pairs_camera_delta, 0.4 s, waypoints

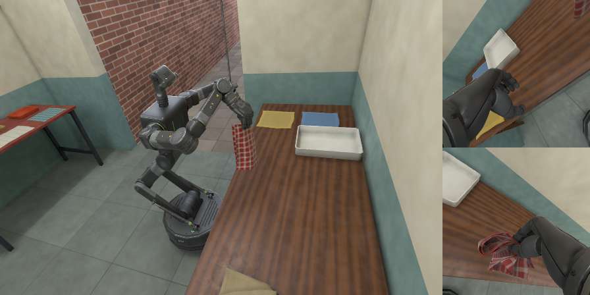R 125 -109 1189, 14 80 58, 86 19 -48, 0, tips 18 35 126, 22 51 126, 2 47 125, -12 44 120, -27 49 109. L 151 -186 1573, 7 77 63, -92 -20 34, 43, tips 15 -18 124, 21 -76 126, 4 -76 126, -13 -76 122, -28 -78 109. Base. Camera 986, -13 -80 -58

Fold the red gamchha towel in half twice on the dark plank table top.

R: position x=-4 y=+0 z=-2 rotation rx=+0.1 ry=+0.1 rz=-0.1 thumb thumb_x=+1 thumb_y=+40 thumb_z=-20 index index_x=-3 index_y=-22 index_z=-11 middle middle_x=+3 middle_y=-10 middle_z=-6 ring ring_x=+1 ring_y=-1 ring_z=+0 little little_x=+0 little_y=+0 little_z=+0 | L: position x=-4 y=+0 z=-2 rotation rx=+0.1 ry=+0.1 rz=-0.1 grip=-1 thumb thumb_x=+0 thumb_y=+0 thumb_z=+0 index index_x=+0 index_y=+1 index_z=+0 middle middle_x=+0 middle_y=+1 middle_z=+0 ring ring_x=+0 ring_y=+0 ring_z=+0 little little_x=+0 little_y=+1 little_z=+0 | base forward=+20 left=+14 turn_left=+0.8
